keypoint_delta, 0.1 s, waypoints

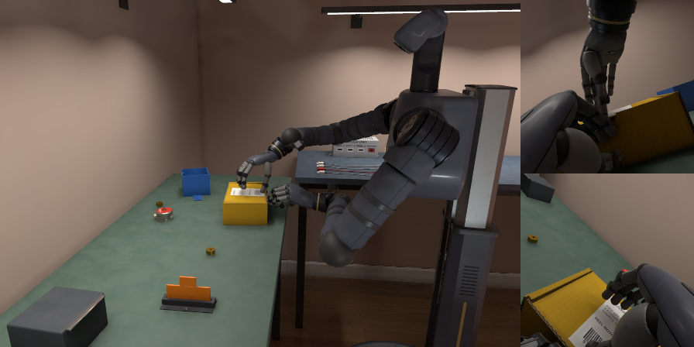R -25 400 1201, -24 94 -25, -88 -32 -35, 55, tips 15 10 125, 21 80 125, 4 81 125, -12 81 122, -27 83 109. L 49 457 1214, -78 53 33, 59 80 11, 18, tips 15 -31 125, 21 -63 125, 4 -64 126, -13 -64 122, -27 -65 110. Base. Camera 501, 0 28 96, 100 0 0

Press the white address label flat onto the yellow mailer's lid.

R451493529502502501494498498t500501500i500500500m500500500r500500500l500500500 L500500501498497499503504500t501499500i500501500m500500500r500500500l499501500 B499500500
